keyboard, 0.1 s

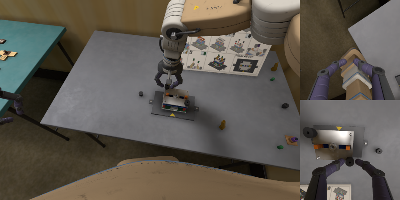R 77 513 369, 1 100 0, -98 1 18, 26, tips 0 -22 146, 0 21 146. L -421 408 180, 0 100 -1, 63 0 78, 16, tips 0 17 146, 0 -16 146. Base. Head -5 60. Camera 624, 0 87 50, 100 0 0

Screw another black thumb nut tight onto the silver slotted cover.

R> q13
